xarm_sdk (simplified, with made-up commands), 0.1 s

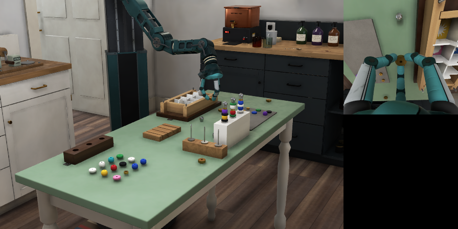R 526 309 96, 1 0 -100, -99 -13 -1, 21, tips 0 -18 152, 16 9 153, -17 10 152. Base. Camera 2419 -340 644, -93 22 -30, 24 97 -2
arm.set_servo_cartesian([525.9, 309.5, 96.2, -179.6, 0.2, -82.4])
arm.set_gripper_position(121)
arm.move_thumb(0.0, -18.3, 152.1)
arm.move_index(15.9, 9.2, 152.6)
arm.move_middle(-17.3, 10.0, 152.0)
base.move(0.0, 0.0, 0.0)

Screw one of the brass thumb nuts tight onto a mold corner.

arm.set_servo_cartesian([531.5, 316.0, 90.4, -180.1, -0.2, -82.4])
arm.set_gripper_position(38)
arm.move_thumb(0.0, -10.5, 149.0)
arm.move_index(4.4, 2.5, 146.9)
arm.move_middle(-7.2, 4.9, 147.7)
base.move(-13.4, 0.1, -1.4)
